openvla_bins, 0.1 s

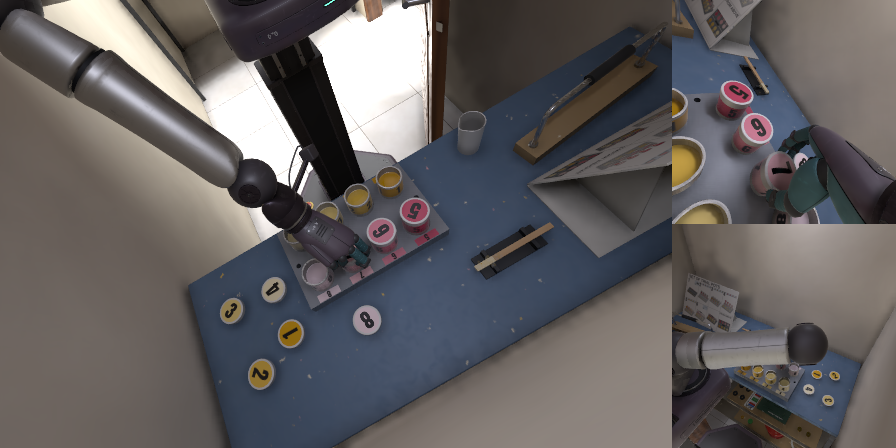R 22 53 654, 25 40 88, 82 40 -41, 50, tips 16 13 124, 24 78 125, 6 78 125, -10 43 56, -22 41 51. Base. Camera 697, -25 -40 -88

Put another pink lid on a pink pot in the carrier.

129 129 129 128 128 128 93 128 128 128 128 128 128 128 128 128 128 128 128 128 128 128 128 128 128
